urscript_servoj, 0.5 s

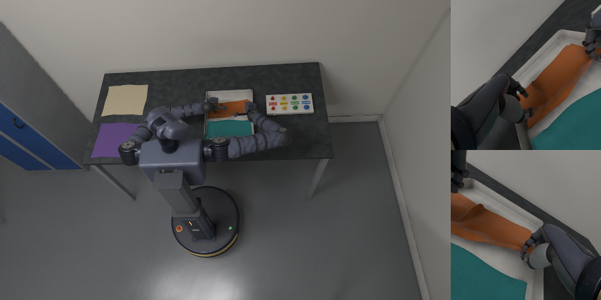R joints 54 74 -87 105 16 -25 81, 540 -351 27, 23 16 -96, 97 -1 23, 0, tips 15 41 123, 17 54 123, 6 45 63, -11 43 56, -22 42 51. L joints 64 -5 -85 79 23 -82 75, 541 -156 74, 8 2 -100, -99 15 -7, 13, tips 15 -27 124, 15 -67 126, 6 -43 74, -10 -40 66, -22 -39 60. Torso joints 750. Base. Camera -626 -380 1734, 46 9 -88, 1 -100 -9
servoj([0.9495, 1.2882, -1.5203, 1.8261, 0.2760, -0.4337, 1.4216]) # right
rq_move(255) # right
set_thumb([0.015, 0.041, 0.123]) # right
set_index([0.017, 0.054, 0.123]) # right
set_middle([0.006, 0.045, 0.063]) # right
set_ring([-0.011, 0.043, 0.056]) # right
set_little([-0.022, 0.042, 0.051]) # right
servoj([1.1250, -0.0895, -1.4853, 1.3705, 0.4099, -1.4294, 1.3167]) # left
rq_move(220) # left
set_thumb([0.015, -0.027, 0.124]) # left
set_index([0.015, -0.067, 0.126]) # left
set_middle([0.006, -0.043, 0.074]) # left
set_ring([-0.010, -0.040, 0.066]) # left
set_little([-0.022, -0.039, 0.060]) # left
set_torso([0.750])
set_base([0.000, 0.000, 0.0000])

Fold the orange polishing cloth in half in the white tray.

set_thumb([0.017, 0.057, 0.116]) # right
set_index([0.019, 0.039, 0.117]) # right
set_little([-0.021, 0.041, 0.051]) # right
servoj([1.1630, -0.0320, -1.4896, 1.4012, 0.5112, -1.4815, 1.4119]) # left
set_thumb([0.015, -0.026, 0.124]) # left
set_index([0.015, -0.067, 0.125]) # left
set_middle([0.006, -0.044, 0.074]) # left
set_base([0.000, 0.000, 0.0001])
